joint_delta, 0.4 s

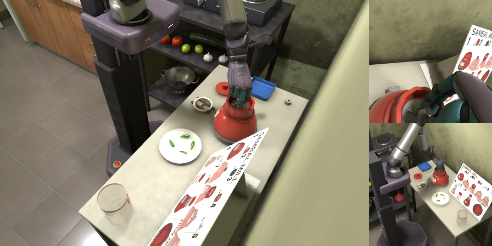R joints -10 46 11 116 86 -39 -30, 497 62 171, 2 3 -100, 71 -71 -1, 6, tips 15 35 124, 25 56 126, 6 56 125, -11 43 56, -22 42 51. Torso joints 846. Base. Camera 738 -569 803, -40 51 -77, 79 62 0

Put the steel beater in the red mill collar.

R497520495495479500524494t503518494i497487495m500492496r500500500l500500500 B500500500
